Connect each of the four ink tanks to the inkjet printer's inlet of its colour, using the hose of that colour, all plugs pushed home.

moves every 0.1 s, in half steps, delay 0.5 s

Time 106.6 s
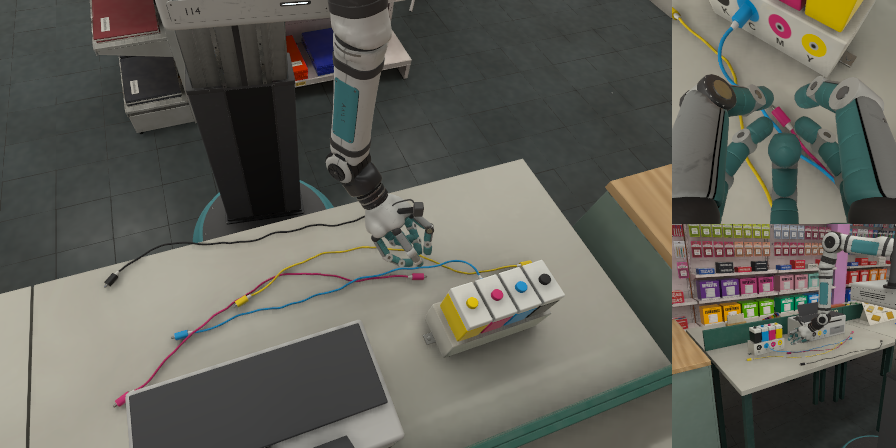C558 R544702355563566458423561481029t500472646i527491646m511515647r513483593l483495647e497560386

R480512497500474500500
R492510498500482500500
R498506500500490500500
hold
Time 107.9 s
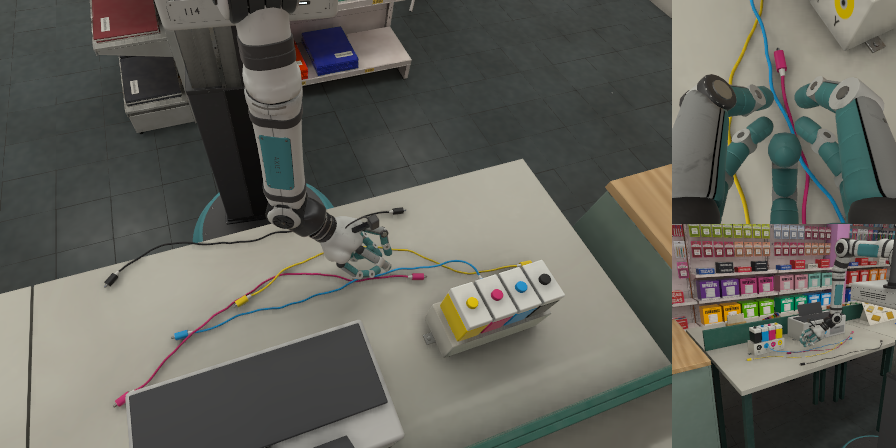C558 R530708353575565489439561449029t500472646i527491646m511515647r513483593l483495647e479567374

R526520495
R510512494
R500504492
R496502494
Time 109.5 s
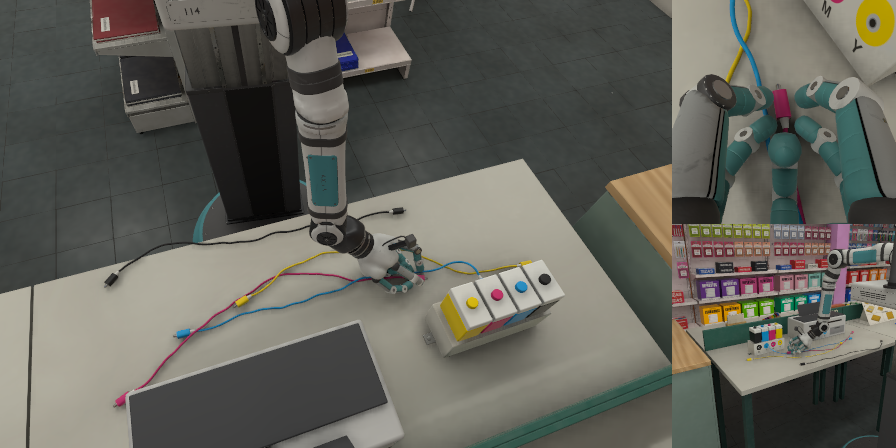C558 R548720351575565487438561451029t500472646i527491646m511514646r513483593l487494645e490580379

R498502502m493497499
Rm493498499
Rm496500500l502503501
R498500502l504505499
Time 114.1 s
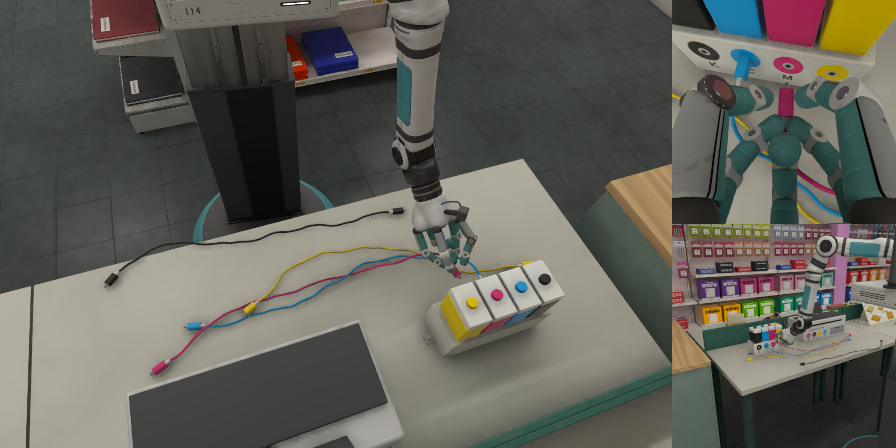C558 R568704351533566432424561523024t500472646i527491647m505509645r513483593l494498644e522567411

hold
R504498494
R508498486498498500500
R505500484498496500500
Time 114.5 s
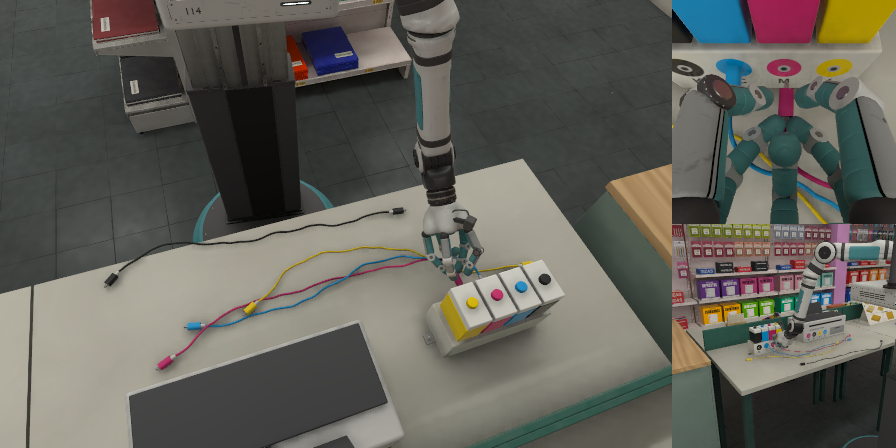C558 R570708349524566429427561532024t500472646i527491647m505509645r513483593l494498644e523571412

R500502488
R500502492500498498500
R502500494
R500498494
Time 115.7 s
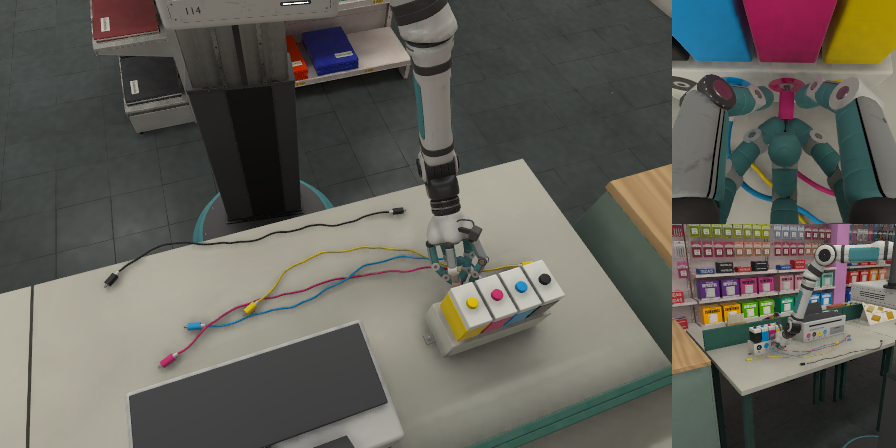C558 R573709344525566429427561530025t500472646i527491647m503512645r513483593l491501645e522574410

R513486466
R509490470
hold
hold
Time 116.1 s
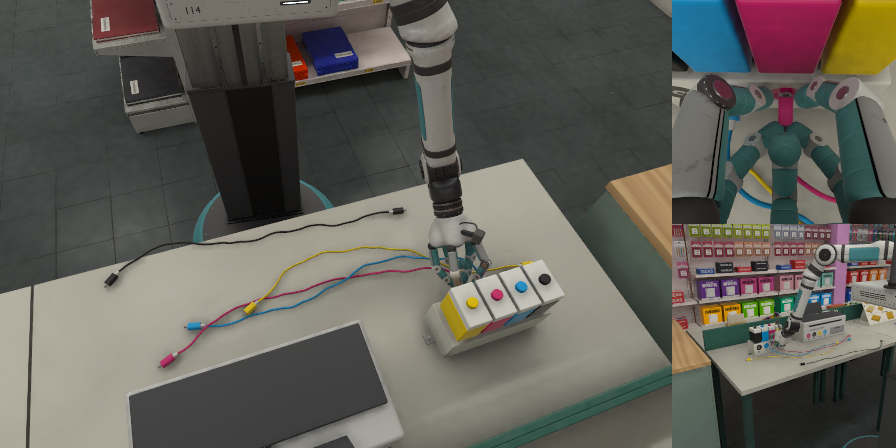C558 R573708342525567430426560531027t500472646i527491647m502516646r513483593l487505645e521574409

R502500490
R496508506
R494510512
R494508512t500499501m494489494l511505493
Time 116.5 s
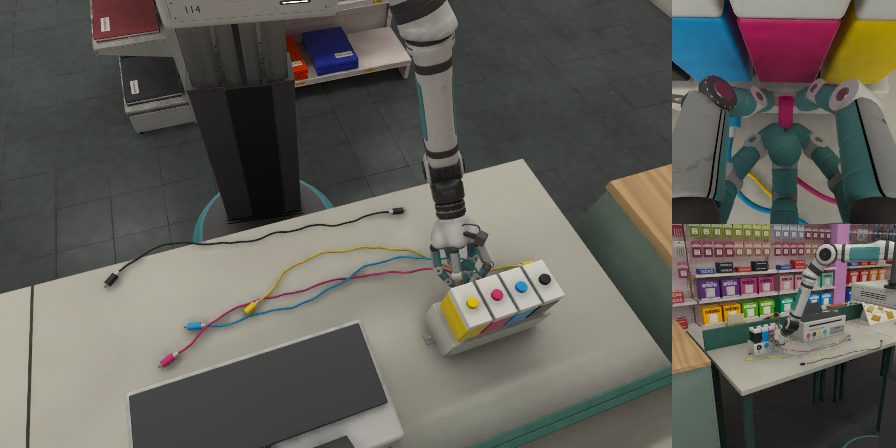C558 R574707341525567430426560531026t500474645i526493646m501516646r513483593l487505645e521573409

R494504510m491493494l509508493
R494502510
Rm491495494l507509494
hold
hold
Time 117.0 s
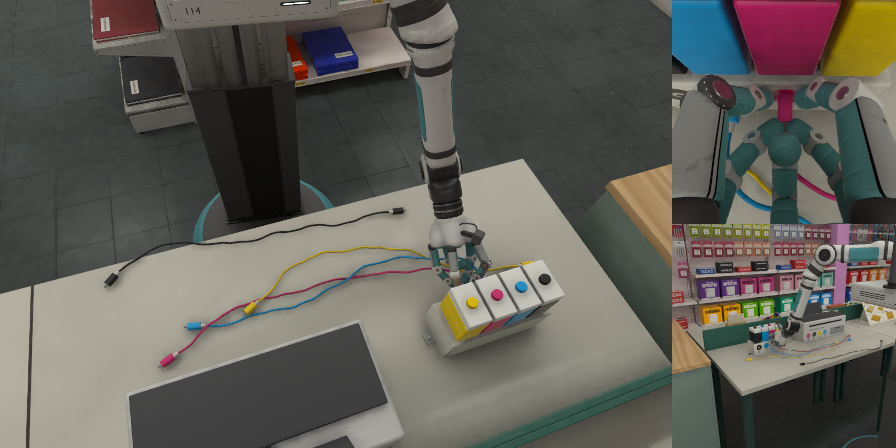C558 R573708343525566429427561531024t500472646i527491646m505510645r513483593l491499645e521574409

Rm504505500l494498500
hold
Rm504506500
Rm504506500l494497500
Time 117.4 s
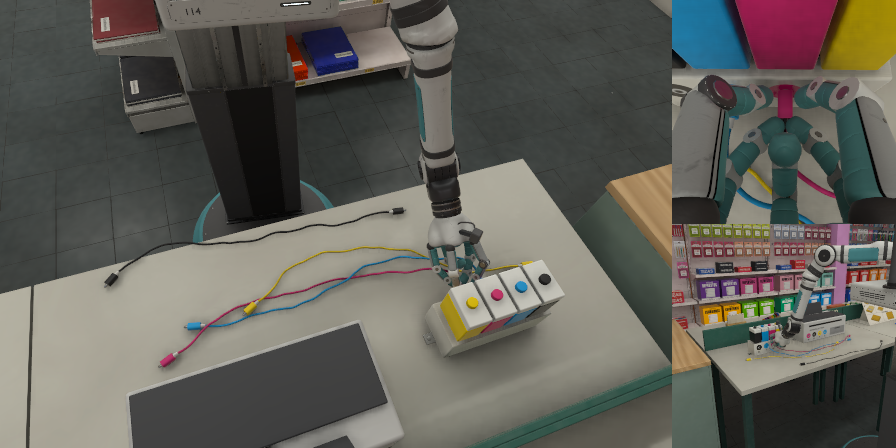C558 R573709343525565428427562530024t500471647i527491646m505509645r513483593l492500645e522574410

Rm503503501l494497501
Rm502501502l496497502
Rm500499502
hold
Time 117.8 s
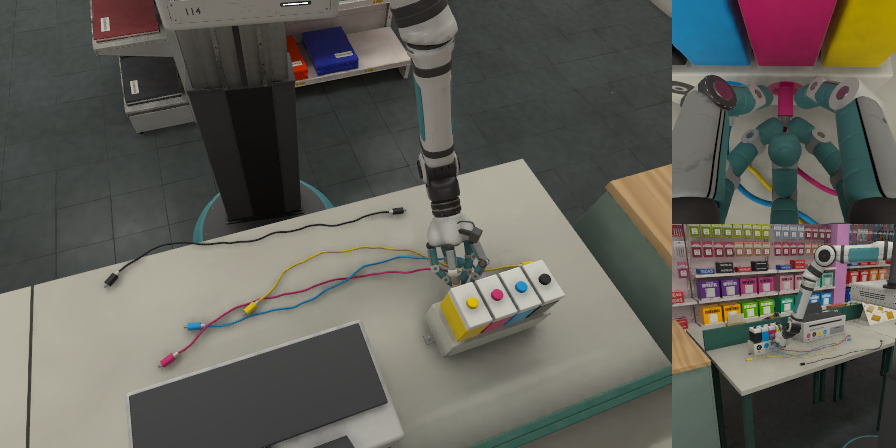C558 R573709344525565429427561530028t500471647i527491646m508513645r513483593l487498644e522574410

Rl501500501
Rm500499500
Rl501500500
hold
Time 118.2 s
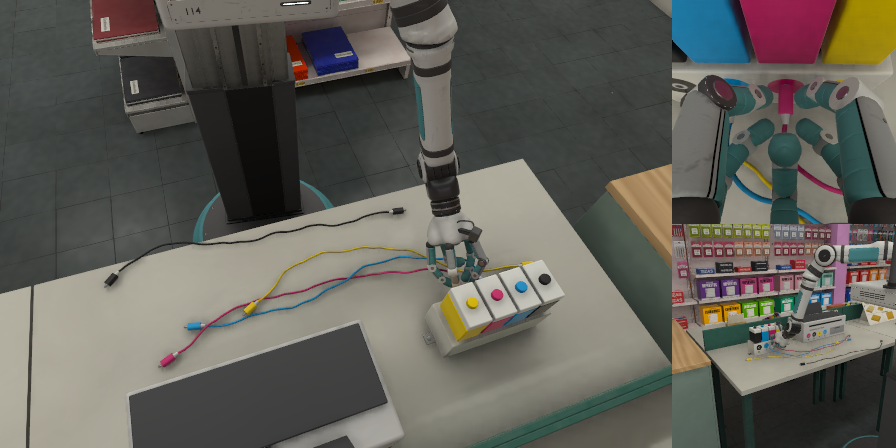C558 R573709344525565429427561530030t500471647i527491646m511516647r513483593l482495646e522574410

R496496504
R486486512
R471474519500502500500
R447468524500508500500
R423472525500512500500
R405478523500516500500
R397484521500518500500
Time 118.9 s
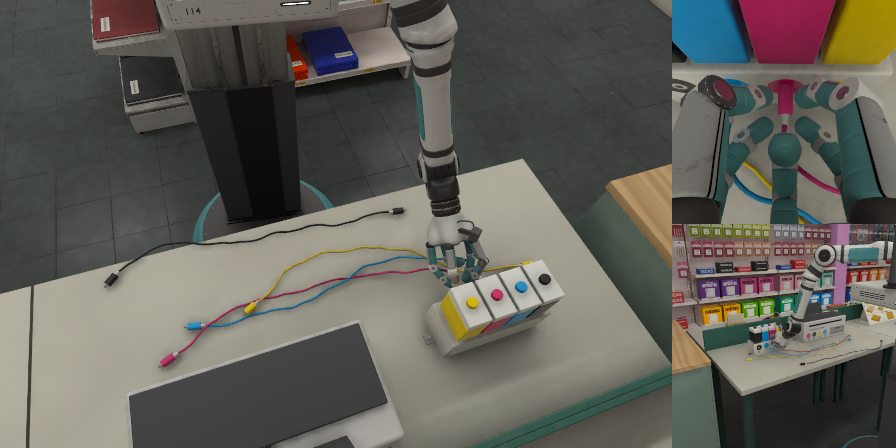C558 R572709345525565429427561530030t500471647i527491646m511515647r513483593l483495647e522573410

R395488517500518500500
R395492515500518500500
R396494513500518502500
R396496513500520502500
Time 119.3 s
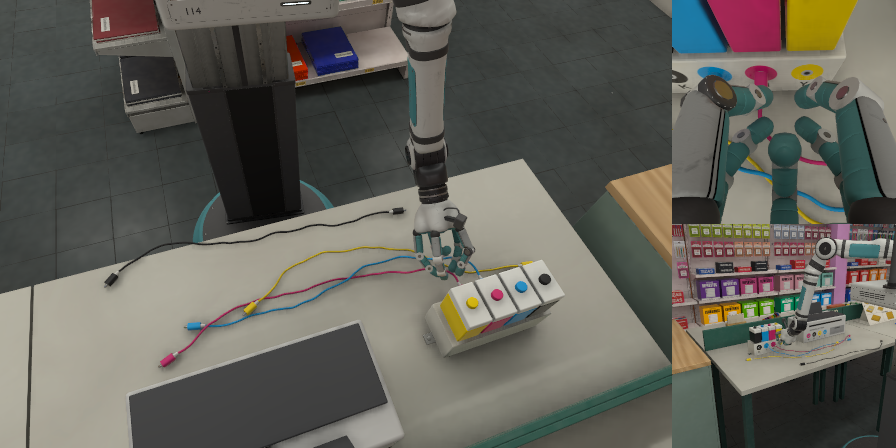C558 R560703349521565427429561535030t500471647i527491646m511515647r513483593l483495647e521563410

R396498511500520500500
R394502508502518500500
R394502508502518500500
R394504506500518500500
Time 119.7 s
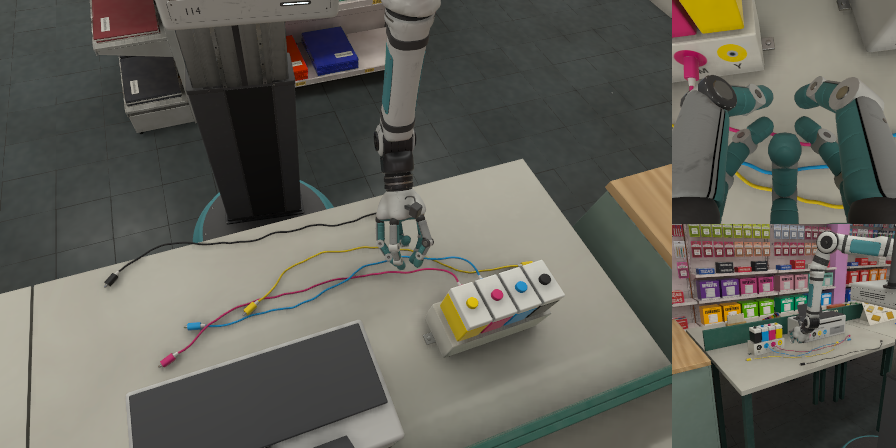C558 R534701353510566425435561545030t500471647i527491646m511515647r513483593l483495646e517559407

R394506506500520500500
R394506504500520500500
R396506503500520500500
R396510503500520502500
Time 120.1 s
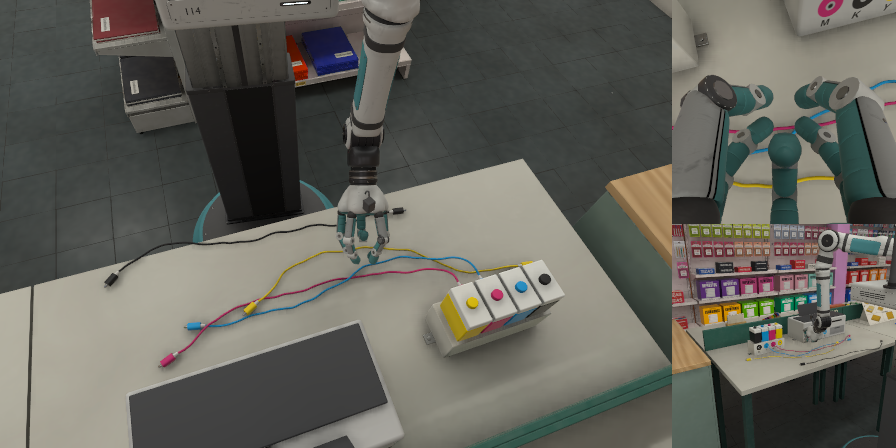C558 R515701355501567425441561553030t500471647i527491646m511515647r513483593l483495646e512558401

R400512501500522502500
R408514497502522500500
R430514492500518500500
R452514492500514500500
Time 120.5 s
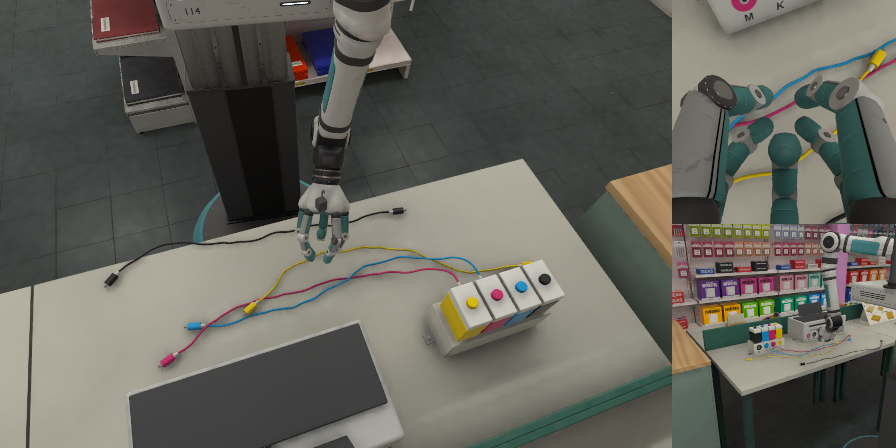C558 R492703355491567426449561561030t500471647i527491646m511515647r513483593l483495646e504560392

R476508495500508500500
R492500500500504500500
hold
hold
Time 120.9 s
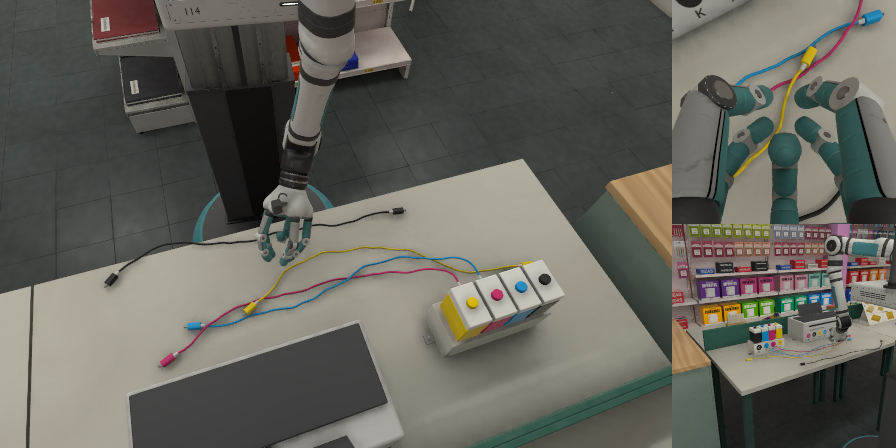C558 R471706355479568429459560569030t500471647i527491646m511515647r513483593l483495646e494564383

R492504486498498498500
R487510468498494496500
R480518447498490492500
R476522433498488488500
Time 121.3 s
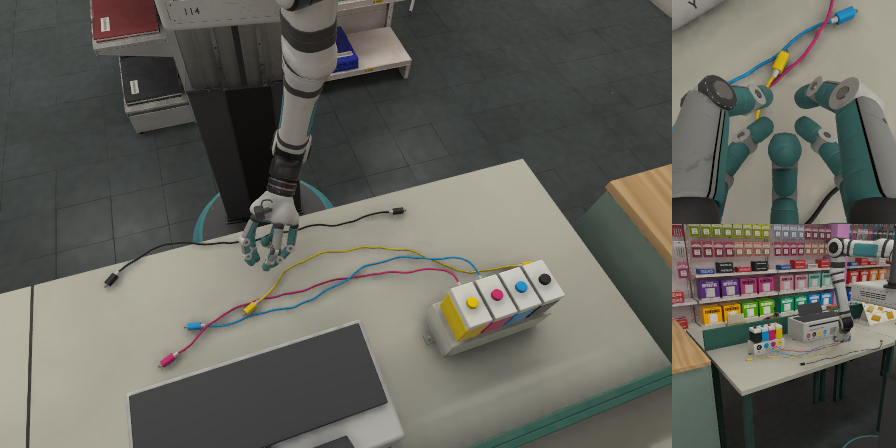C558 R467707354476567430463560571030t500471647i527491646m511515647r513483593l483495646e492565381

R474526425496486488500
R476526429496486488500
R482526447
R487524468498496496500
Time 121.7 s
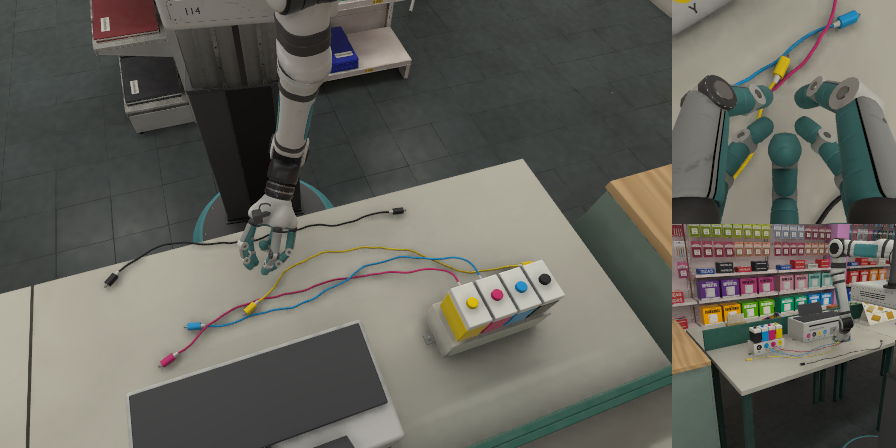C558 R466709349479567429462561569030t500471647i527491646m511515647r513483593l483495646e484567377

R496518486
R502508494
R504504498
R502504502m499501500
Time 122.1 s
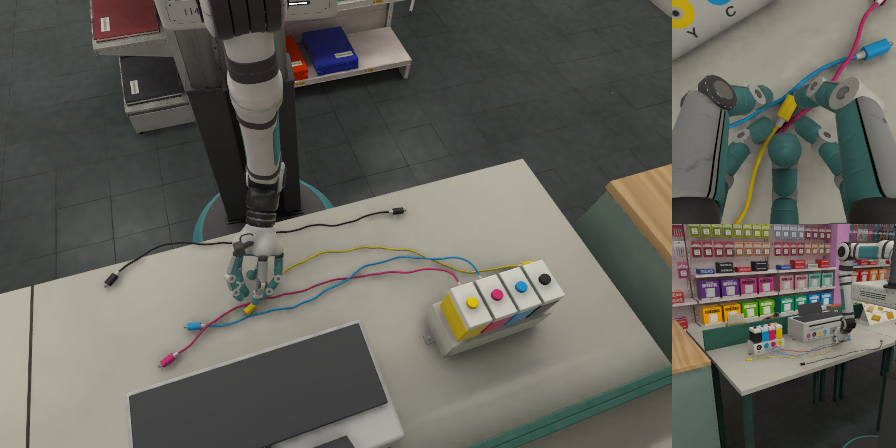C558 R461715333491567426461566565030t500471647i527491646m511515647r513483593l483495647e468572371

R500502510500504502500m499502500
R503502520502506506500m499501500
R509502524504506512500
R511502522503506516500
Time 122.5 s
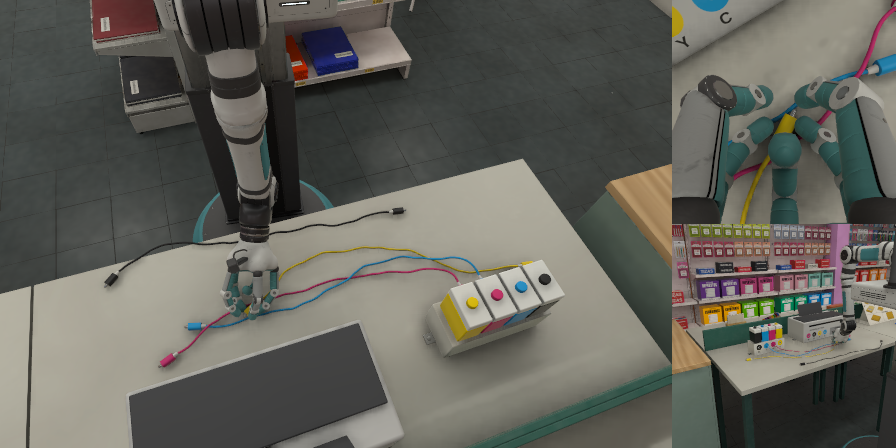C558 R461719330492567426461566564029t500471647i527491646m511514647r513483593l483495647e467575370

R508504514504506512500
R504504508502506506500
hold
R500502504l497502501
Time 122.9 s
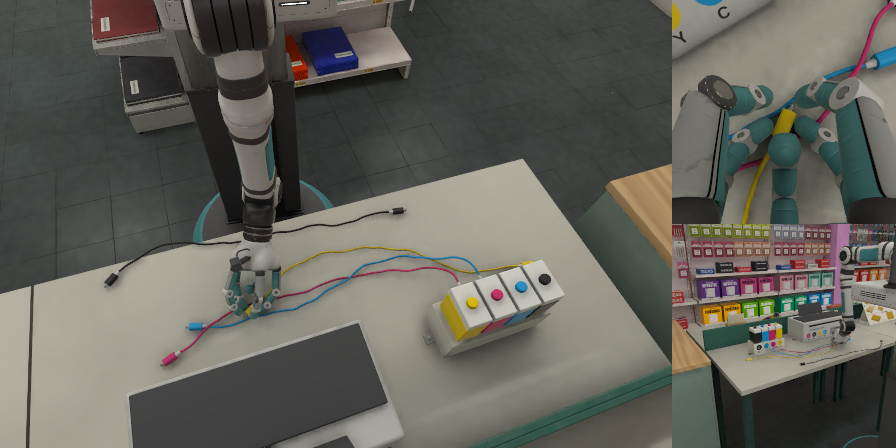C558 R462719333488567427461564566029t500471647i527491646m511513646r513483593l483495647e472576372

Rl496503502
Rl494504502
R498502502502500500500m494496500l499504502
Rl505506500
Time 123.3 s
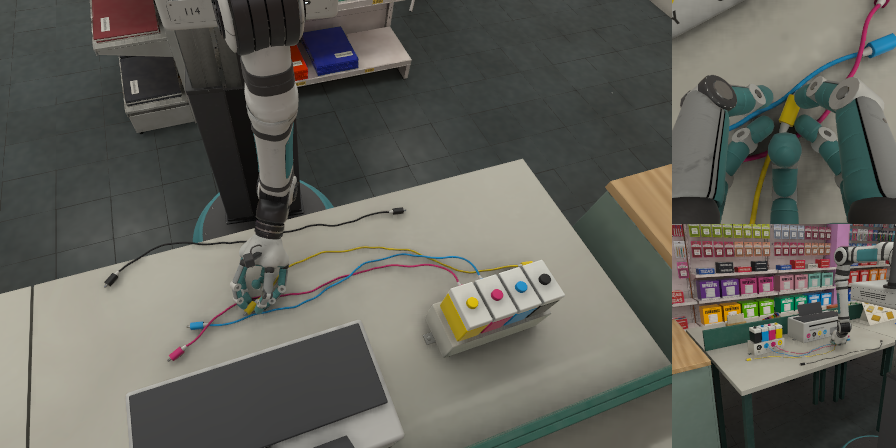C558 R463720335480567429459560568029t500471647i527491646m512512646r513483593l484493646e478576374

Rl505507500
R496502502500500500500m494496499
Rm492497499l501506499
Rm491499499
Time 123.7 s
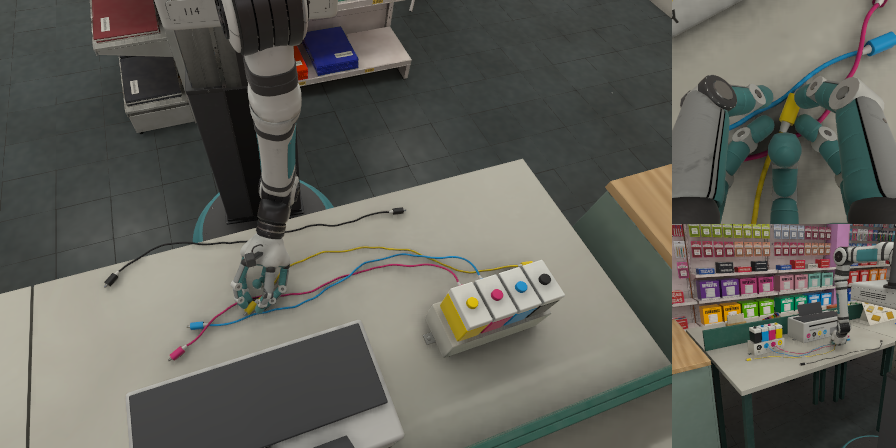C558 R463720335480567429459560568029t500471647i527491646m512512646r513483593l484493646e478576374

Rm489500499
Rm487500497
Rm485498495
Rm485496493
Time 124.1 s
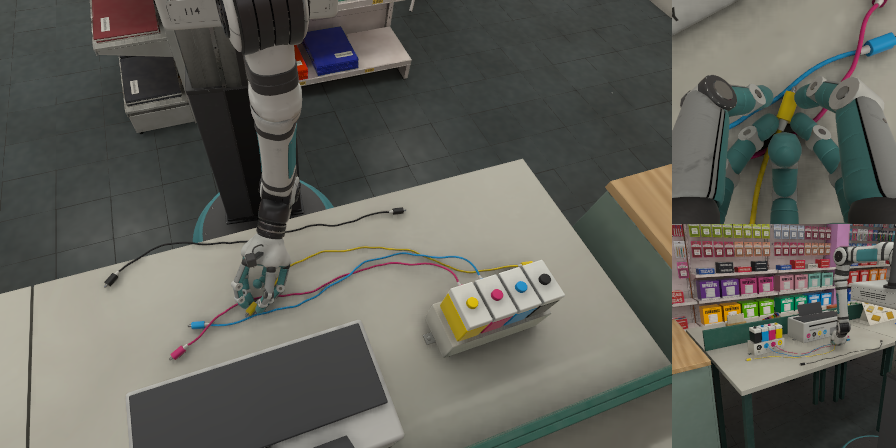C558 R464720335480567429458560569026t500471647i527491646m509508648r513483593l489495647e478576374

Rm486498493
Rm487499494
Rm487500495
Rm489496494l506505498
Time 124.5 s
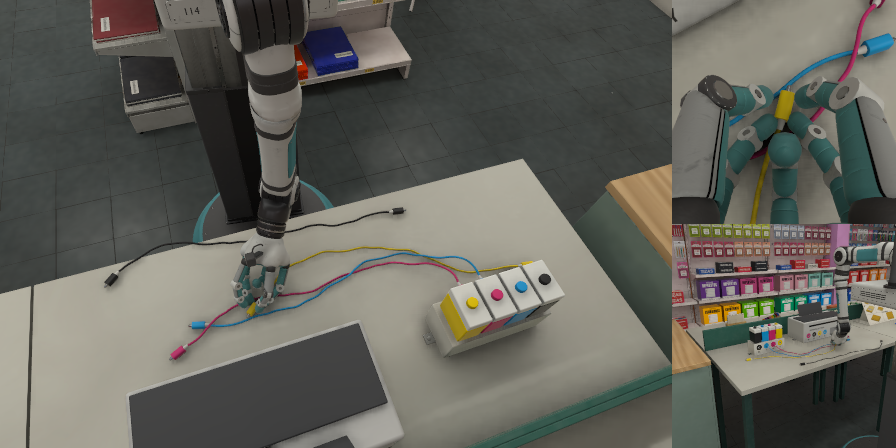C558 R463720335479567429458560569024t500471647i527491646m507507648r513483593l487495647e478576374

Rm490492492l513506492
hold
Rl511507492
Rm488493493
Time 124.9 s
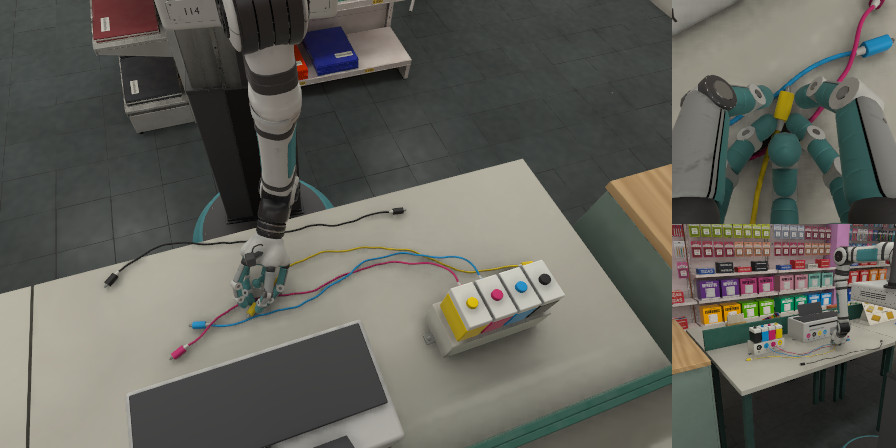C558 R463720335479567429458560569024t500471647i527491646m506507648r513483593l488495647e478576374

hold
Rl511507493
hold
hold
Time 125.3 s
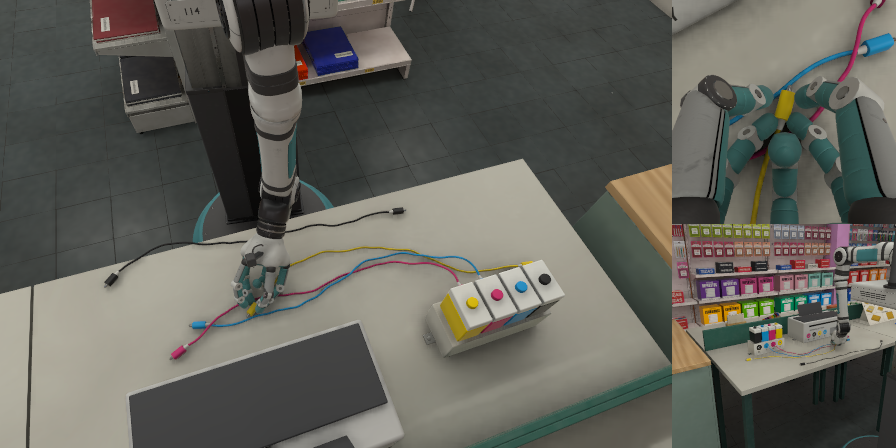C558 R463720335479567429458560569024t500471647i527491646m508506647r513483593l489494647e478576374

hold
R498480498
R500458496500496500500
R506436490500484500500
R513428484500472500500
R517438477498464498500
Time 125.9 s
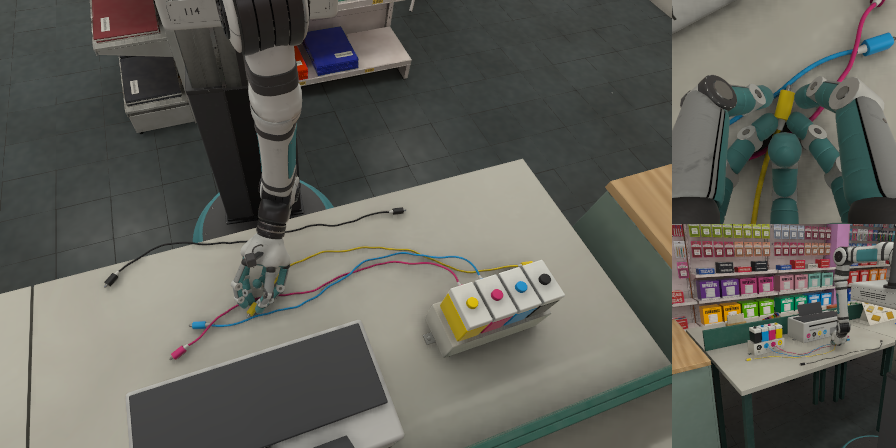C558 R463720335479568429458559569024t500471647i527491646m507506647r513483593l489494646e478576374

R521456471498462498500
R523474467500462500500
R525486465500462500500
R523502461500462498500
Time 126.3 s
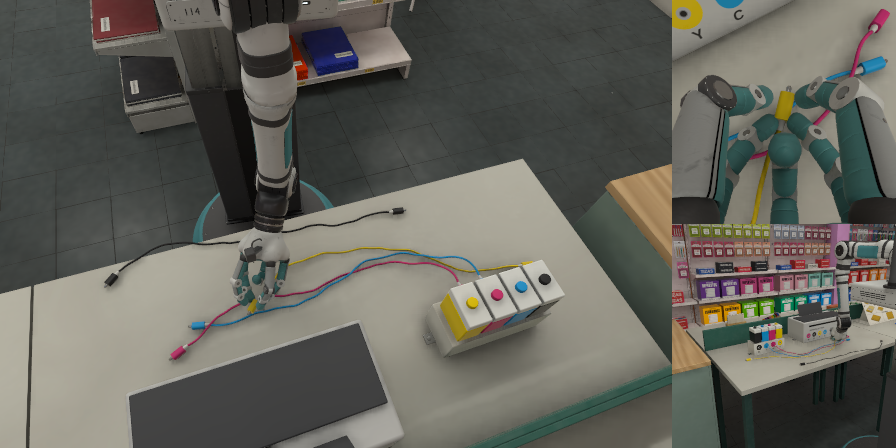C558 R465709333487568428451559564024t500471647i527491646m507507647r513483593l489495646e475565373

R521514461500466498500
R515526466500474500500
R511528474500482500500
R504518488500490500500
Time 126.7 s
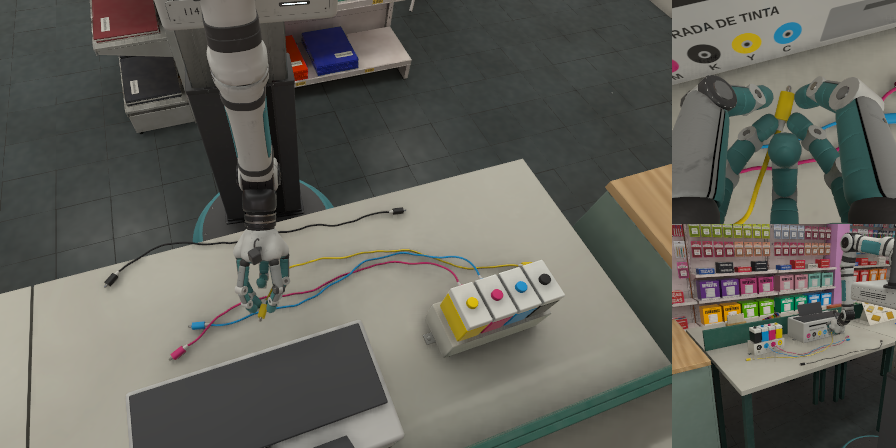C558 R471702326508568427435559548024t500471647i527491646m507507647r513483593l489495646e466558372

hold
R498498502
hold
R498498500500500498500
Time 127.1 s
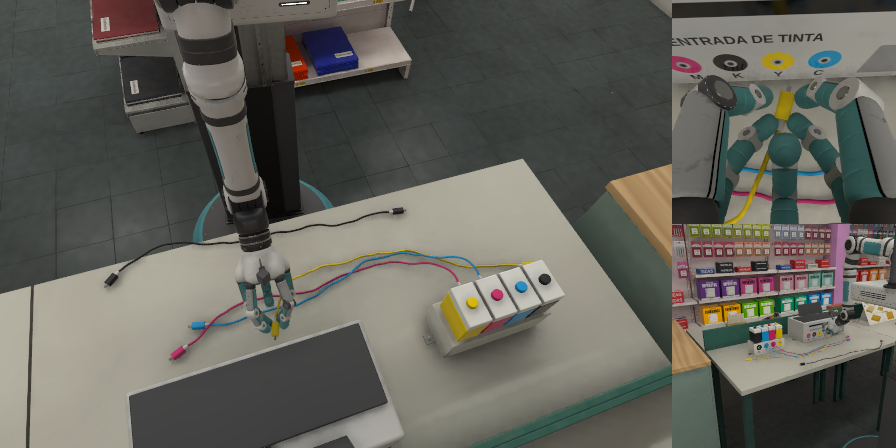C558 R476707318522568430427559534024t500471647i527491646m507507647r513483593l489495646e461563370

R502498492500494498500
R506498486500490500500
R509498482500488500500
R509498482500486500500
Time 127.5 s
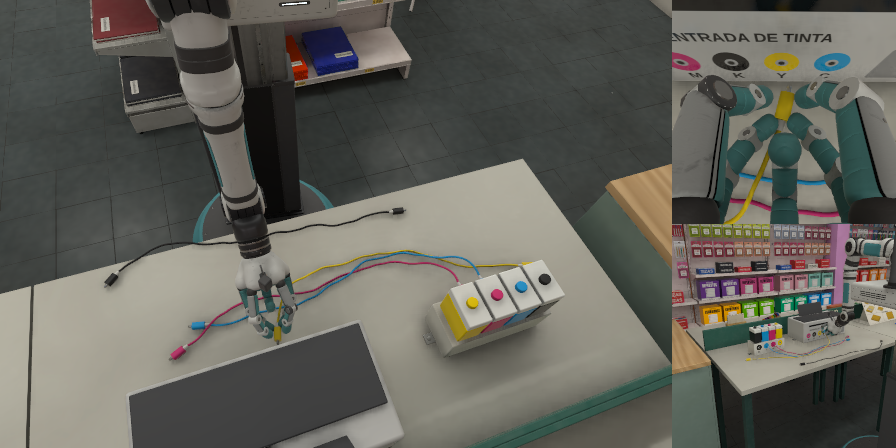C558 R476708318523568430426559533024t500471647i527491646m507507647r513483593l489495646e460564370

R503500484500486500500
R496502488500486500500
R496502492
R498502494
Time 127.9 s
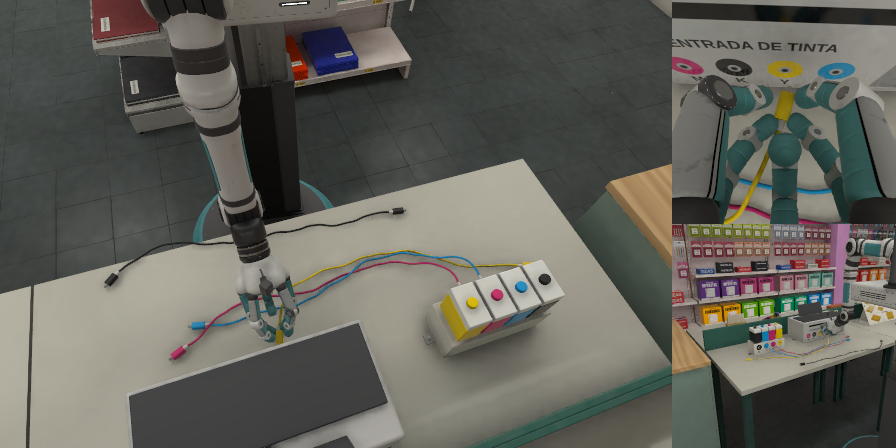C558 R478708315528568432425560528024t500471647i527491646m507507647r513483593l489495646e458564369

R500498498500504500500
R498496498500510500500
R498494494500514500500
R500494492500514500500
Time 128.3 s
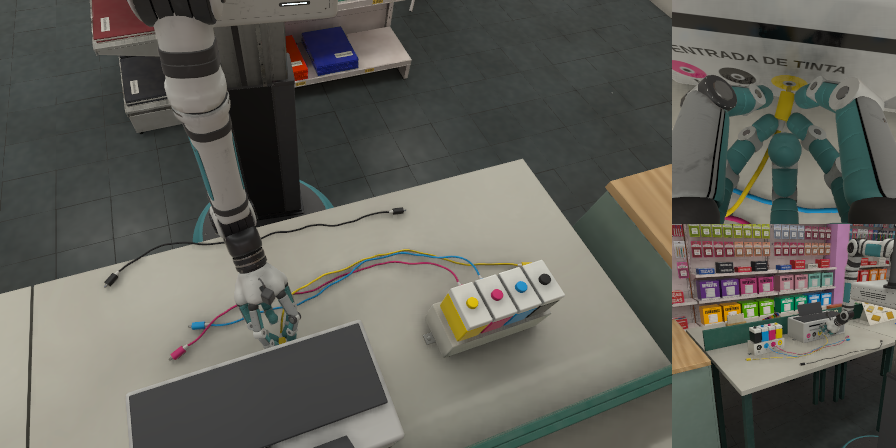C558 R478709312534568435422559522024t500471647i527491646m507507647r513483593l489495646e455566369

R502492492
hold
hold
hold
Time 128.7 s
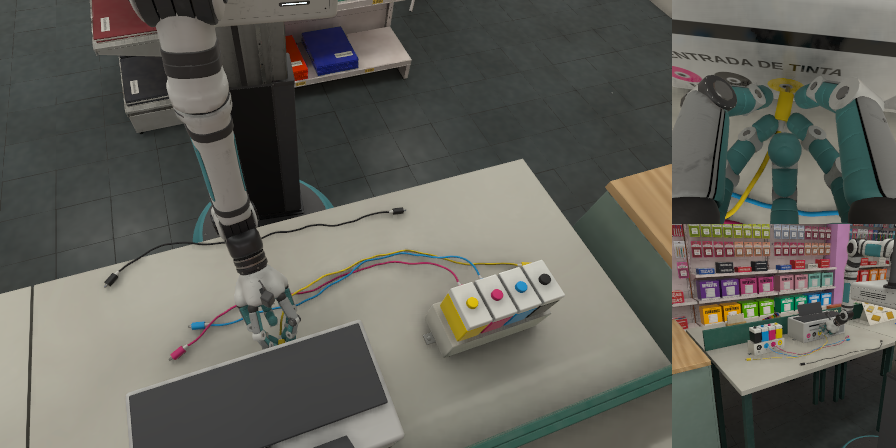C558 R478709311530568433424559526024t500471647i527491646m507508648r513483593l488496647e457565369

R500494486
R503492480
R505490474l515502492
R505488472m491491493l516500492
R505488468
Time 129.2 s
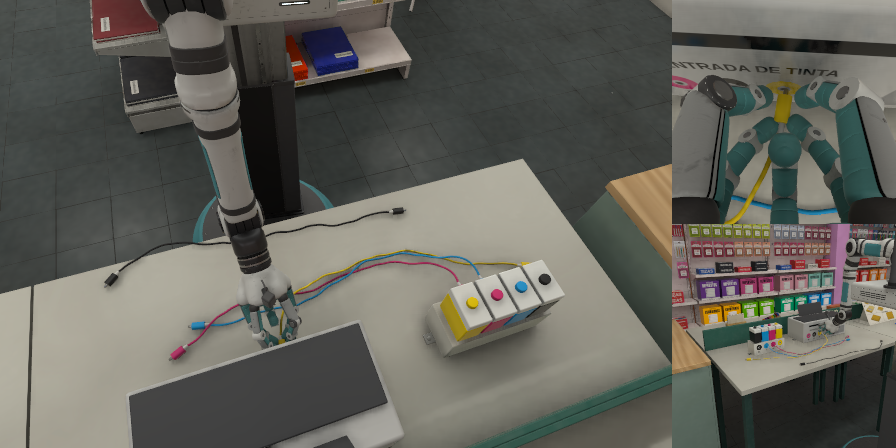C558 R478708311527568432425559529024t500471647i527491646m506509648r513483593l487498647e459565369

R507488466
R507490468
R505492470t500499500i503497502
Rt500499500i504495503
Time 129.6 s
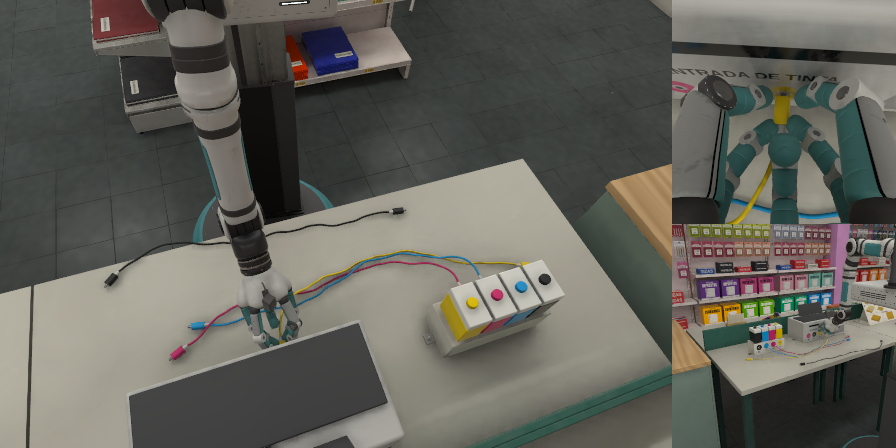C558 R479708310527569433425559530024t500471647i527491646m504510648r513483593l484501647e459564370

Rt500498499i506493503
Ri508491504
R507494468i510489504
R509492464t500499501i512488504
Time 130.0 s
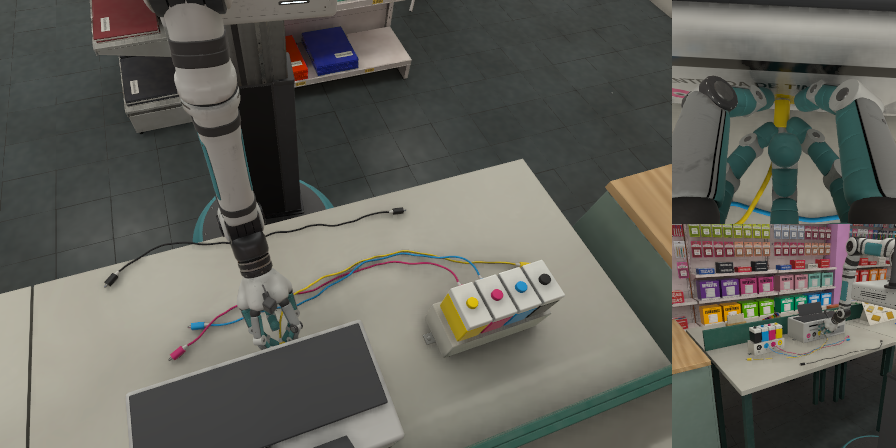C558 R479707309527570433424558530024t500473646i525493645m503511648r513483593l483503647e459564370

R511492460
R513490458494500498500
Rt500499502i505496502
R511492458t500498503i507493503
Ri510490503
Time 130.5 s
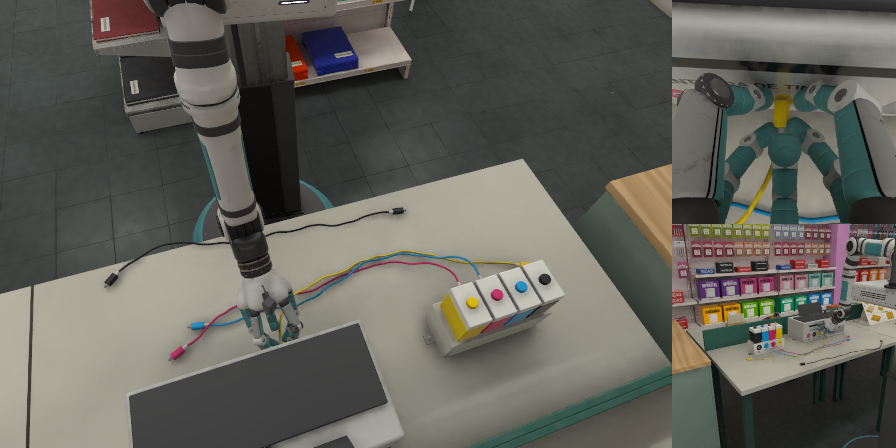C558 R479707309527570433425558530025t500472645i525493646m503511648r513483593l483503647e459564370

Rt500494504i511486504
Rt500505503i492493501
Rt500507503i491492500
Rt500507502i491492500
